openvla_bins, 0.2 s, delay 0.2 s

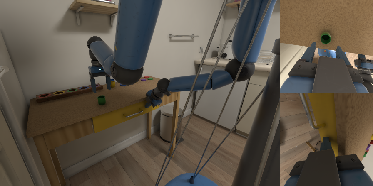R 50 83 853, -35 55 76, -47 -80 36, 0. L -205 -24 704, 2 94 35, 82 -22 53, 69. Base. Camera 1078, -2 -93 -36

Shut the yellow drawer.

127 128 129 128 128 128 0 128 128 128 128 128 128 187 128 128 128
